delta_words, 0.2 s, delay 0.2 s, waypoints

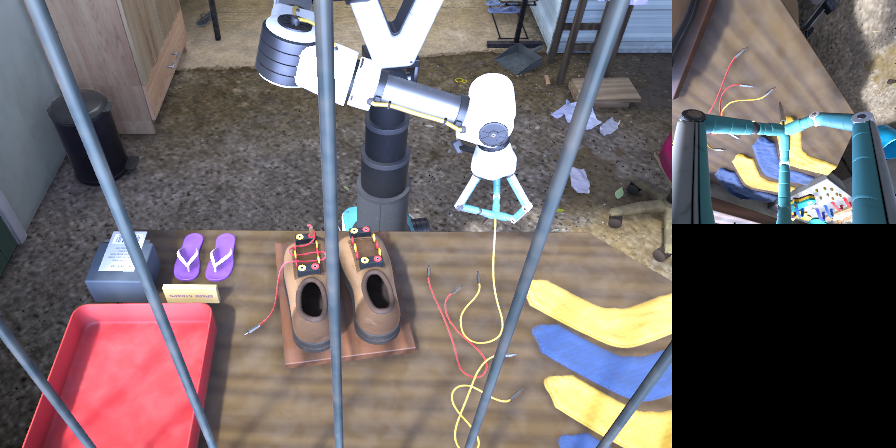R 310 882 839, 18 98 -8, 94 -15 29, 0, tips 0 -4 166, 5 3 167, -4 3 168. Base. Camera 1835, -1 72 69, 100 2 0

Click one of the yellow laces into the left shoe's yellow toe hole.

R right 1 up 72 near 15 tipnear 5 ccw 7 tipright 6 open 26t500519486i476486482m523485481 B500501500
